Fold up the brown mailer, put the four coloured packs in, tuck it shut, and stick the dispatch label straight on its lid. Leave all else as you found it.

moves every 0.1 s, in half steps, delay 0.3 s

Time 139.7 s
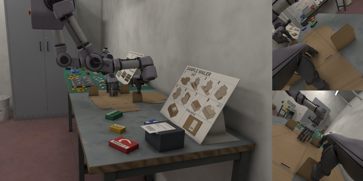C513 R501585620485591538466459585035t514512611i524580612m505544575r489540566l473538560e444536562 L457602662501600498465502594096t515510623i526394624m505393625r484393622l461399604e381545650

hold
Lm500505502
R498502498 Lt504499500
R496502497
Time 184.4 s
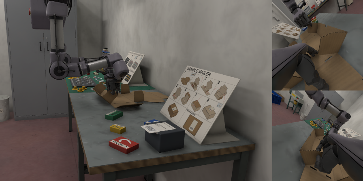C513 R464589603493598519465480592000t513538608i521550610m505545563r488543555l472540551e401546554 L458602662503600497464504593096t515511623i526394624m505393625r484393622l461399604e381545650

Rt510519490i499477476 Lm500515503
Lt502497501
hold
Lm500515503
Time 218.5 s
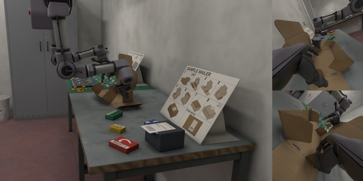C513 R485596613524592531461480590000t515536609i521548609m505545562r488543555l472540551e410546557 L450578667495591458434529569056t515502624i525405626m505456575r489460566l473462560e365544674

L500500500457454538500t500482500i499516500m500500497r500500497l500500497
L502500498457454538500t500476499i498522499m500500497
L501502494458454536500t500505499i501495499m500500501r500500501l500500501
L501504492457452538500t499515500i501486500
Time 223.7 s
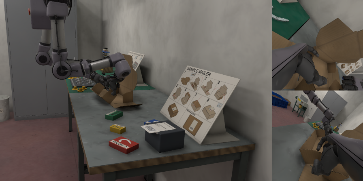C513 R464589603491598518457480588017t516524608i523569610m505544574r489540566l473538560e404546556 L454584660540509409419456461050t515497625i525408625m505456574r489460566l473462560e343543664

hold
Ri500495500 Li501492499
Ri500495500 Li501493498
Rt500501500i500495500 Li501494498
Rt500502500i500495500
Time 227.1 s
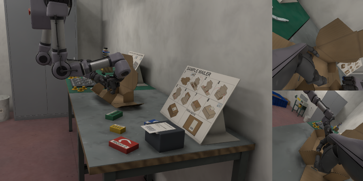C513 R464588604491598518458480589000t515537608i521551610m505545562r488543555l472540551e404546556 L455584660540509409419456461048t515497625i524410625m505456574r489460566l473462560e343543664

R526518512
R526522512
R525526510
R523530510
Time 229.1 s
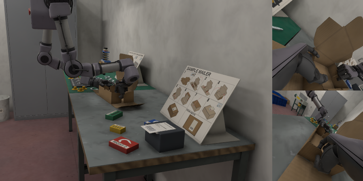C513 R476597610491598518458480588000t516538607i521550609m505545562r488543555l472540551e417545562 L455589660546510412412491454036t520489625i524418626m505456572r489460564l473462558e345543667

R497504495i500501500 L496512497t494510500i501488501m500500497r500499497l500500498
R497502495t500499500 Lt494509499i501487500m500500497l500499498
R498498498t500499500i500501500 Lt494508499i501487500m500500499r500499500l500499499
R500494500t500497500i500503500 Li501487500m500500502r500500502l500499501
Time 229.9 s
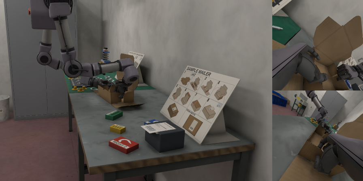C513 R475596610491598518458480588000t516535607i521553609m505545562r488543555l472540551e417545562 L454588659545510411412491454036t522491625i523424626m505456567r488459559l473461554e344543666

R520454467508500503500t500490501i501510501m500501504r500500504l500499504 Lm500500502r500500502l500500502
R537462435511500506500t500489506i501511503m500501503r500500503l500499503
R548478415511500506500t500493505l500500502 Li501489499m500500501
R547496410509500506500t500497502m500500501l500500501 Lm500500501
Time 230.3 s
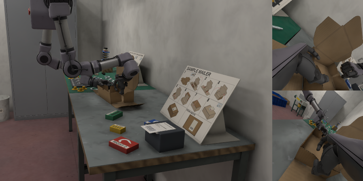C513 R475588610491598518458480588016t516523608i523567609m505543570r489541562l473539555e416545561 L454588659546510412412490454041t522495625i523423626m505456570r489459563l473462556e344543666

R545514410507500505500t500500498 Lt493500500
R545526410506500503500t500501498 Lr500500501
R538538429504502501500 Li501489500
R526548454504502501500
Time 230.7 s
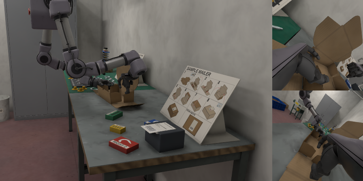C513 R484582594487596526458471586034t515512613i524579612m505544574r489541566l473538559e427543541 L454588659546510412412491454041t522496625i523423626m505456572r489459564l473462558e344543666

R516556478502500500500 Lt493499500i501490500
R509558491 Lt493497500i501492500m500500499r500500499l500500499
R506536499 Lt493496500i501493500m500500498r500500497l500500498
R502512500 Li501493500m500500497
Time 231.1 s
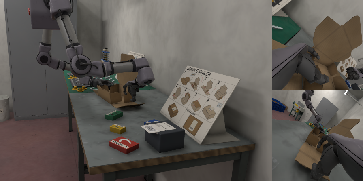C513 R492590579486594530460467585033t516513611i524579612m505544574r489541566l473538559e435538530 L454588659546510412412491454042t522496625i523422626m505456573r489459565l473462558e344543666

Lm500500497r500500497l500500498
Lt493500500i501491500
R500500500 Li501490500m500500499r500499500
Lt492501500i501489500m500500501r500500501l500500501
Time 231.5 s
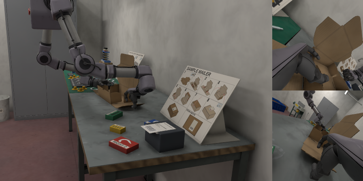C513 R493598578486594530459467585033t516513611i524579612m505544574r489541566l473538559e438538533 L454588659546510412412491453039t523494625i523423626m505456571r489459562l473462556e344543666

R502500498 Lt492501499m500500502r500500502
R504500499 Lt493501499l500500502
Lm500500502
Lt493501500r500500501
Li501489499l500500501
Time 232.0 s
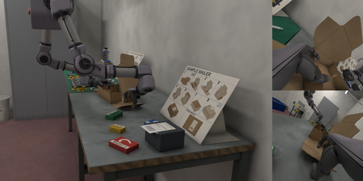C513 R494598578486595529459467585033t516513611i524579612m505544574r489541566l473538559e438538533 L454588659546510412412491454040t522494625i523422626m505456570r489459562l473462556e344543666

Lm500500501
R498500500 L498514502500502502500r500501501 B500500501
R493500495500502500500 L498514500500504502500 B501498505
R487500490500504500500 L498516500500504502500 B503495510
R484500483500506500500 L499516496500506502500 B505493514
R481500481500508500500 L499514494500508502500t492500500 B506492516
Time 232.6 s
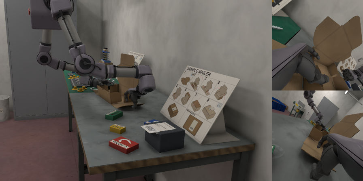C513 R494598578486595529459467585033t516513611i524579612m505544574r489541566l473538559e438538533 L454588659545510411412491454042t522496625i523421626m505456572r489460564l473462558e344543666

R476500484500508500500 L499514496500508502500m500500501 B506491518
R475500482500508500500 L497516495500508502500 B507491519
R479500482500506500500 L497516493500506502500i501491500 B506491518
R482500485500506500500 L499514496500506502500t493497500i501492500m500500499 B505493515
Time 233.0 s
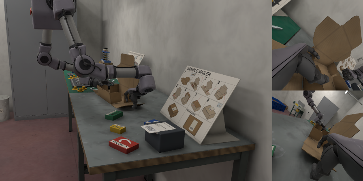C513 R494598578486595529460468586033t516513611i524579612m505544574r489541566l473538559e438539529 L454588659545510411412491454043t523496625i523421626m505456572r489460564l473462558e345543663

R487500490 L498516498i501493500m500500498r500499499l500500499 B504495510
R492500497 L498516502500502502500t493496500i501494500m500500497r500499498l500500498 B502497505
Lm500500497r500500497
Lt492499500i501490500r500500498
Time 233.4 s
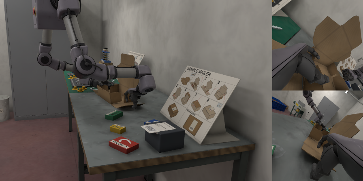C513 R494598578486595529459468586033t516513611i524579612m505544574r489541566l473538559e440538522 L454588658545510411412491454043t523496625i523421626m505456573r489460564l473462558e347543659

L498514502t492500500
Lt492501500i501489500m500500501r500500501
Ll500500501
Lt492501499m500500502r500500502
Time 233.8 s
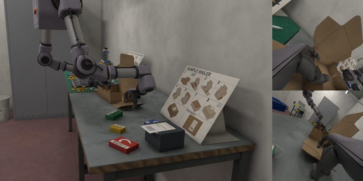C513 R494598578486595529459468585033t516513611i524579612m505544574r489541566l473538559e440538521 L454589659545510411412491454039t523494625i523423626m505456569r489460562l473462556e347543659

hold
Ll500500501
Lt492501500m500500501r500500501
Li501489499l500500501
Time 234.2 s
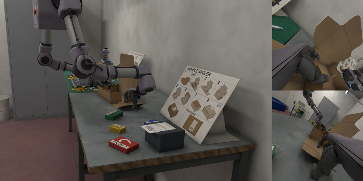C513 R494598578486595529459468585033t516513611i524579612m505544574r489541566l473538559e440538521 L454589659545510411412491454041t523495625i523422627m505456571r489460563l473462557e347543659

L500504500m500500501
L500510502
L499516504500500502500
L497518506
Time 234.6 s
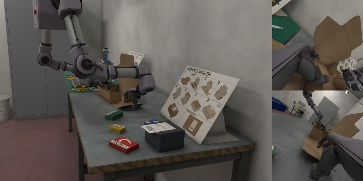C513 R494598578486595529459468585033t516513611i524579612m505544574r489541566l473538559e440538521 L454588659545510411412491454042t523496625i523422627m505456572r489459564l473462558e347543659

hold
hold
L500516502
R506510501
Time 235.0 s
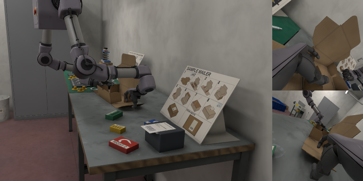C513 R494598578486595529459468585033t516513611i524579612m505544574r489541566l473538559e440538521 L454588659545510411412491454044t522497625i523420626m505456572r489459564l473462558e347543659

R512528504 Lr500500501
R510530516502498500500
R496514528504498501500
R487492532504500501500
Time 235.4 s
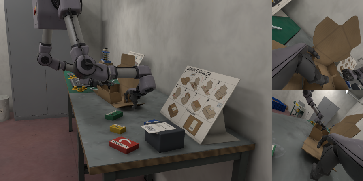C513 R494599578486595529459468585033t516513611i524579612m505544574r489541566l473538559e441538522 L454588659545510411412491454044t522497625i523420626m505456572r489459564l473462558e347543659

R485474530506500503500 Li501491500
R488458526508500503500 Lt493499500r500500499
R488442526508500503500
R485436528507500505500
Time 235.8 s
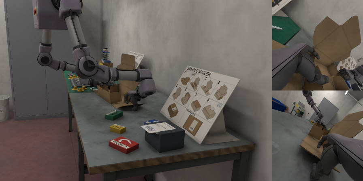C513 R493602583485594531459465584033t516513611i524579612m505544574r489541566l473538559e441540527 L454588659545510411412491454043t522497625i523420626m505456572r489459565l473462558e347543659

R482438534507500505500 Lt493498500
R479440539506500503500 Li501492500m500500499
R477448543506500503500t500501499 Lt493497500r500500499l500500499
R476454549506500503500 Lt493498500
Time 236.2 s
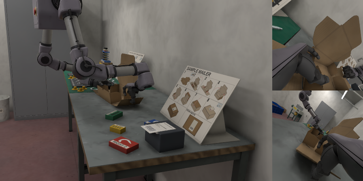C513 R490590589482592536460460582033t515513611i524579612m505544574r489541566l473538559e438540525 L454588659545510411412491454043t522497625i523421626m505456572r489459564l473462558e347543659

R473460552506500503500
R471468556506500503500 Li501491499
R470476560506500503500 Lt493500500
R469484564506500503500 Li501490499
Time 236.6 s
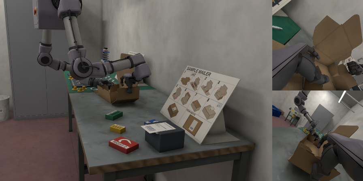C513 R485578599481590539460456581033t515513611i524579612m505544574r489541566l473538559e435542528 L454588659545510411412491454042t522496625i523421627m505456572r489459564l473462557e347543659

R471494566506500503500 Lm500500501r500500501l500500501
R469504568506500503500
R469514566506500503500
R478514549t500500501
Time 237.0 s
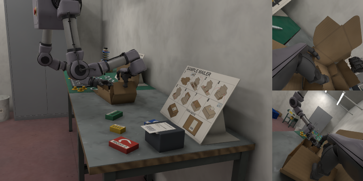C513 R479573611479588542461453579033t515513610i524579612m505544574r489541566l473538559e429545539 L454588659545510411412491454042t522496625i523422626m505456572r489459563l473462557e347543659

R490508525502500500500
hold
Li501490500
hold
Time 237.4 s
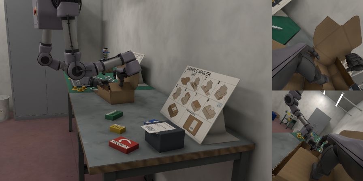C513 R472575625477586546462449577033t515514610i524579612m505544574r489541566l473538559e422546554 L454588659545510411412491454042t522496625i523422626m505456572r489459564l473462558e347543659

Lt493499500m500500499
R507486481 Lt493498500i501492500r500500499l500500499
R521460447
R536456417502500500500t500499500 Lt493497500m500500499r500500498
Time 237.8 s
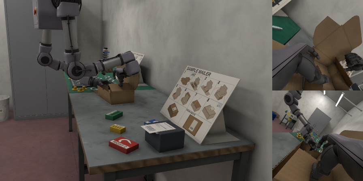C513 R472575625477586546462449577032t516514611i524579612m505544574r489541566l473538559e422546555 L454588659545510411412491454042t522496625i523421626m505456572r489459564l473462558e347543659

R544476406504500503500 Lt493498500m500500498l500500499
R546494402506500503500t500499500
R549502400506500503500 Lt493500499i501491499
R547510400506500503500 Lm500500501r500500501
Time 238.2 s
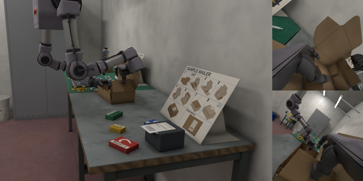C513 R478568613478586546462448577033t515513611i524579612m505544574r489541566l473538559e427545542 L454588659545510411412491454041t522495625i523422626m505456571r489459563l473462557e347543659

R547518398504500503500 Lt493501500i501490500l500500501
R545524400504500503500t500501500 Li501489500m500500502
R546526402504500503500 Lr500500501
R537520423 Ll500500501
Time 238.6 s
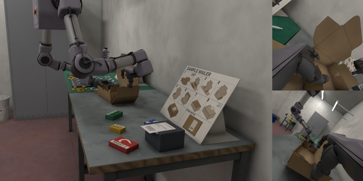C513 R488569592476583550463445575034t515513611i524579612m505544574r489541566l473538559e439537517 L454588659545510411412491454040t522495624i523423626m505456570r489460563l473462556e347543659

R518508464 Lm500500501
R501502494500500500500
Lt493497500i501493500m500500499l500500499
R500500500 Lm500500498r500500499
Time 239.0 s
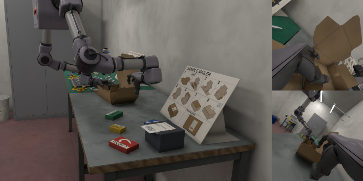C513 R496573574475582551464443574033t515513611i524579612m505544574r489541566l473538559e447528506 L454588658545510411412491454042t522496625i523421626m505457572r489460564l473462558e347543659

Lm500500497r500500498l500500498
hold
Lt493500500i501491500
Rt500499501i500501502m500500501 Lm500500501
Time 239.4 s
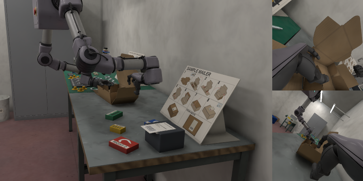C513 R496573574475582552464442574033t515513611i524579612m505544574r489541566l473538559e447528505 L454588659545510411412491454041t522495625i523422626m505456571r489459564l473462557e347543659

Rt500496506i500507508m500501512 Ll500500501
Rt500487512i501516513m500514535 Li501491499r500500501
Rt500479510i502521509m500537546
Rt500481505i501516503m500557535
Rm500541516
Rt500496499i500502499m500526501
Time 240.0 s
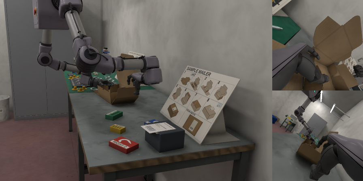C513 R496573574475582552464443574044t515508618i524589622m505545591r489541566l473538559e447528505 L454588659545510411412491454041t522495625i523422626m505456570r489460562l473462557e347543659

Rt500498500m500511499
hold
hold
Li501489500
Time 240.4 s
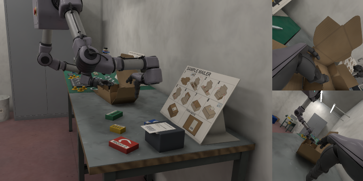C513 R496573574475582552464443574096t515489623i526605624m505598627r489541566l473538559e447528505 L454588659545510411412491454040t522495625i523423626m505456570r489460563l473462557e347543659

R503520492t500506502i500499500m500497500 Lt493501499m500500501
R509556481t500509502i500496500m500493500 Lr500500501l500500501
R507572485502500500500t500511501i499494499m500490500 Lm500500501
R497564504506500503500t500511500i500496498m500489500 Lm500500501
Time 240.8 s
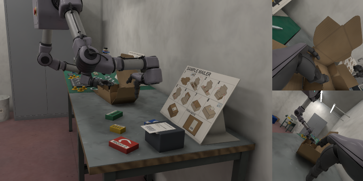C513 R496573574475582552464443574096t515487623i525601626m505606625r489541566l473538559e447528505 L454588659545510411412491454040t522495625i523423626m505456570r489459563l473462557e347543659

R485540532510500504500i500497498m500490500 Lr500500501
R472516560513500506500i500496499m500490500 Lm500500501
R466496575513500506500t500502499i500495500m500495500
R464480575511500506500t500503500i500495500m500495500
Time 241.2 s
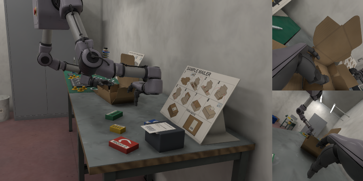C513 R497586572474580554465440572079t515500626i525592626m505596625r489541566l473538559e449532513 L454588659546510412412491454042t522496624i523422626m505457572r489459564l473462558e347543659

R466474570t500504500i500495500m500496500 Ll500500501
R469476566498500500500t500503500i500496500
R472480562491500494500t500504500
R472484558487500494500i500498500m500498500
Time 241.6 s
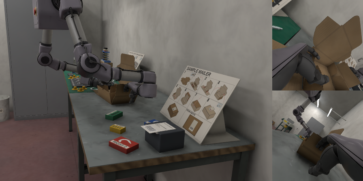C513 R489586587470573561468432566067t515505625i524587625m505586625r489541566l473538559e444537520 L454588659545510411412491454042t522496624i523422626m505457572r489460564l473462558e347543659

R475492555483500491500t500511499i500494500m500494499r500500498l500500499
R475498553478500488500t501520498i499491499m500490498r500500497l500500497 Li501489499
R478506547472500487500t500499500i500503500m500502500r500499501l500500501
R481512540468502485500
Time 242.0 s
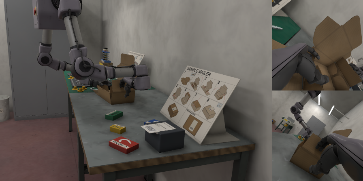C513 R484582599472577558466436569059t515509625i524583625m505583625r489541566l473538559e436541526 L454588659545510411412491454042t522496624i523421626m505457573r489460564l473462559e347543659

R485520532468500485500i501511501r500500502l500500502
R488524524468500485500i501507500
R493528517472500487500t500498500i500502500
R494530511477500490500i500498500
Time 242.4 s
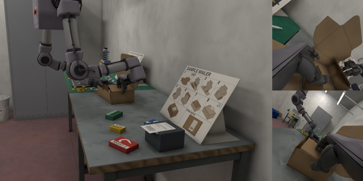C513 R478583610481589540461455580050t515515624i524580625m505581625r489540566l473538559e427545540 L454588659545510411412491454042t523496624i523422626m505457573r489460564l473462559e347543659

R497522504483500493500m500501501
R500510500
Ri500499500
hold
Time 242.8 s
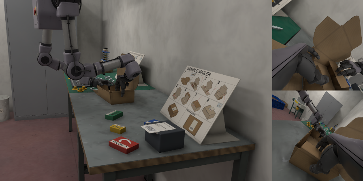C513 R477589613489597522458475587058t515511624i524585625m505583625r489540566l473538560e421546555 L454588659545510411412491454042t523496624i523421626m505457573r489460564l473462559e347543659

Rm500499500
hold
R500502500498500498500t500503500i500497500
R500504500496500497500t500505500i500495500
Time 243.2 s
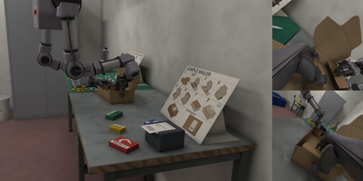C513 R477590613490598519458479588058t515511624i524583625m505584626r489540566l473538560e420546557 L454588659545510411412491454042t523496624i523421626m505457573r489460564l473462559e347543659

R500506498494500497500i500499500
R502506498494498497500t500504500i500501500
R500504498494500497500t500504500
R500504500494500497500t500504500
R502504498t500504500
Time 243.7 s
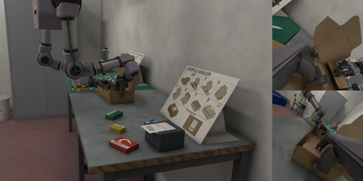C513 R477591613492598517458482589053t515514625i524581625m505583626r489540566l473538560e419546558 L454588659545510411412491454042t523496624i523421626m505457573r489460564l473462559e347543659

R503504494498500500500t500506499i500496500m500495499l500500499
R503504492i500495500r500500498l500500498
R503502494t500505499i500494500m500495499
R505502493504500501500i500495500m500496500r500500498
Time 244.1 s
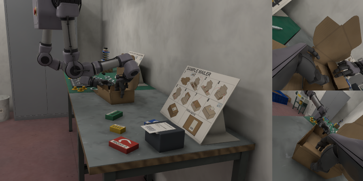C513 R477591612494599513457485589050t515518625i524583625m505584626r489540566l473538560e418546560 L454588659545510411412491454043t523496624i523421626m505457573r489460564l473462559e347543659

R506502491506500503500t501504500i500495500m500496500l500500499
R506502491509500506500t501504500
R506500491513500506500t500504499m500496499r500500499
R506500489515500507500t500504499i500495499m500496499
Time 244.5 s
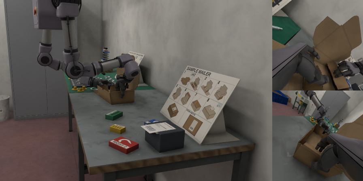C513 R477592611493599514457484589042t515522624i523579626m505580625r489540564l473538558e419546558 L454588659545510411412491454042t522496624i523421626m505457573r489460564l473462559e347543659

R506502487515500507500
R506502487515500507500t500502500m500496500
R506502487517500509500i500496500
R506504487521500509500
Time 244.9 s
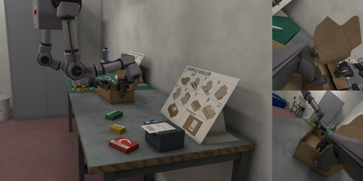C513 R478592610489597523458475587036t515526623i523578626m505578625r489540563l473538557e422546551 L454588659545510412412491454042t522496624i523421626m505457573r489460564l473462559e347543659

R506504487521500509500
R506506487521500509500
R506504491517500509500t500501500i500495499m500496499
Rt500502500i500494499m500495499l500501499
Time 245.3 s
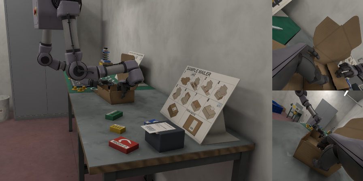C513 R479592609483592535460461583034t516528623i523577625m505577625r489540563l473538557e427546543 L454588659545510412412491454042t522496624i523421626m505457573r489460564l473462559e347543659

R503502494t500504499i499493499m500493498r500500499
Rt500505499i499492499
R502500498t500505499i499492499m500492498r500501499l500500499 L502500498500500500500
Rt500505499i499491499
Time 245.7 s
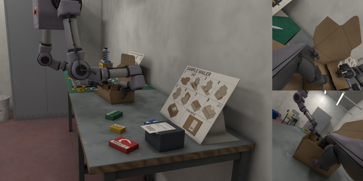C513 R479592608477586545462449578033t516529623i523577625m505577626r489540563l473538557e430545539 L454588659546510412412491454042t522496624i523421626m505457573r489460564l473462559e347543659

Rt501506499i499491499m500492499 L500504498
R501500496t501508498i499491499m500492499r500500499
Rt501510497i499490498m500491498l500500499 Li500497500
R501502494502500500500t501512496i499489498m500490497 L498512500
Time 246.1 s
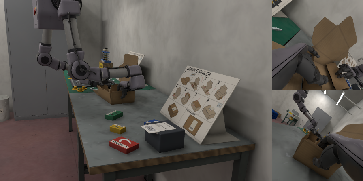C513 R479592609477586545462449578026t515533622i523574625m505574625r489541562l473538556e430545539 L455587659546510412412492453045t519496624i524414626m505457573r489460564l473462559e347543658

R502504490506500503500t501513496i499489498m500490497r500500499 L496522499499500504500
R504506486510500504500t502513496i499489498m500490497 L494530501499500506500
R505506485515500507500t502514495i499488497m500489496
R504506486517500509500i499486497m500487496l500501499 L496522499499502506500
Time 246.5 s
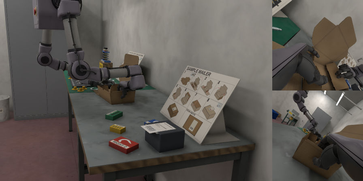C513 R479592608477586546462449577023t515534622i523573625m505573625r488541561l473538555e430545539 L455587659546510412412492454045t519496624i524414626m505457573r489460564l473462559e347543659

Rt502513495i499485496m500486495r500501499
hold
R502500490t502514495i499483496m500484494
hold
